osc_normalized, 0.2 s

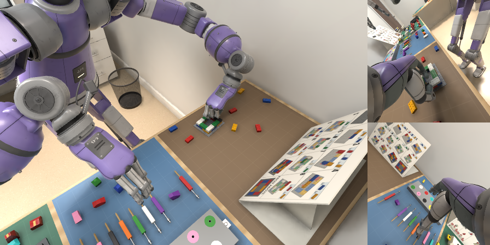R 419 -206 225, 0 0 -100, 100 0 0, 96, tips 15 -12 123, 21 106 124, 4 106 125, -13 107 122. L 432 225 28, 0 0 -100, 26 97 0, 11, tips 18 -28 107, 18 -64 108, 6 -44 65, -11 -42 57. Base. Camera 658 -331 655, -37 55 -75, 85 52 -4

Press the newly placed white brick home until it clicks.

[0.000, 0.000, 0.000, 0.000, 0.000, 0.000, -1.00, 0.000, 0.000, 0.000, 0.000, 0.000, 0.000, 0.000, 0.000, 0.000, 0.000, 0.000, 0.000, -0.001, 0.000, 0.003, 0.000, 0.000, 0.028, 0.82, 0.000, -0.009, 0.001, -0.003, 0.012, -0.003, 0.000, 0.002, 0.029, 0.004, 0.008, 0.029, 0.000, 0.000, 0.000]
